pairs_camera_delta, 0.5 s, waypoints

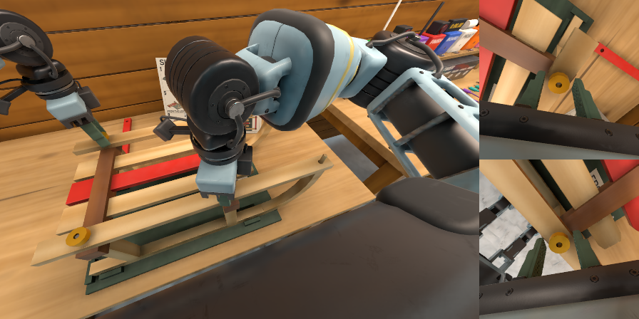R -26 58 320, 1 62 79, 8 -79 61, 42. L -354 -60 412, 0 62 79, -61 -62 49, 42. Base. Head -20 52. Camera 514, 0 -62 -79

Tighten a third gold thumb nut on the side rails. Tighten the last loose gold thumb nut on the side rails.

R: position x=+0 y=+0 z=+0 rotation rx=+0.0 ry=-0.1 rz=-0.1 grip=-42 | L: position x=+0 y=+0 z=+0 rotation rx=+0.0 ry=+0.1 rz=+0.1 grip=-42 | base forward=+0 left=+0 turn_left=+0.0
